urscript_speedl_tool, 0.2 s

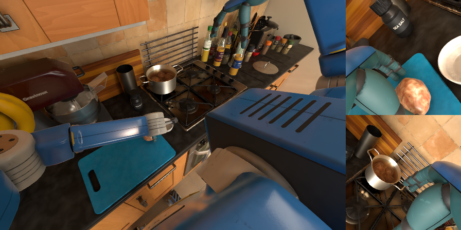R 181 180 475, 0 100 0, -66 0 75, 96, tips 15 -12 123, 21 106 124, 4 106 125. L -117 549 341, 0 100 0, 66 0 -76, 80, tips 15 1 125, 21 -94 125, 4 -94 125. Base. Camera 590, 0 77 64, 100 0 0

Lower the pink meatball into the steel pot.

speedl(in_tool([0.000, 0.000, 0.000, 0.00, 0.00, 0.00]), a=5) # right
rq_move(0) # right
set_thumb([0.000, 0.000, 0.000]) # right
set_index([0.000, 0.000, 0.000]) # right
set_middle([0.000, 0.000, 0.000]) # right
speedl(in_tool([0.000, 0.001, 0.060, 0.00, 0.00, 0.00]), a=5) # left
rq_move(98) # left
set_thumb([0.000, -0.034, 0.005]) # left
set_index([0.000, 0.030, 0.000]) # left
set_middle([0.000, 0.036, 0.000]) # left
set_base([0.000, 0.000, 0.00])
